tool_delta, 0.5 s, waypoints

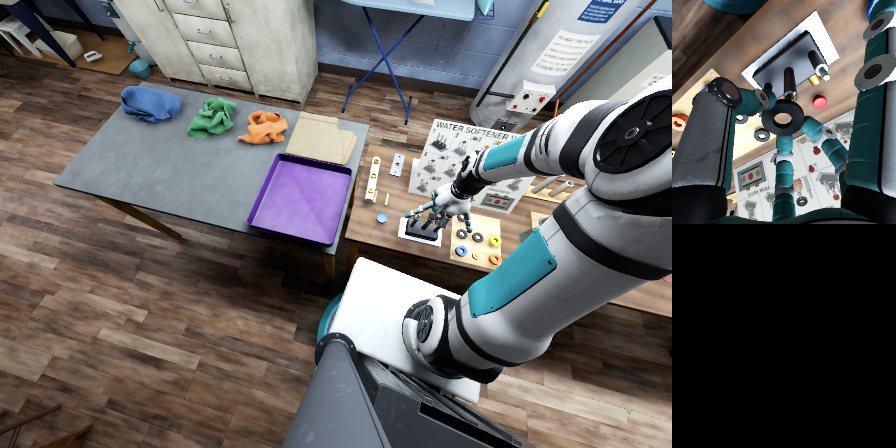R 347 702 339, 1 100 0, 26 0 96, 34, tips 0 -26 145, 100 -32 140, 14 20 146, -14 21 146, -100 -32 140. Base. Camera 1674, 0 92 40, 100 0 0

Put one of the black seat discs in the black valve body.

R510503511500501498485t500524486i501500500m486481488r514482488l499500500 B500500500
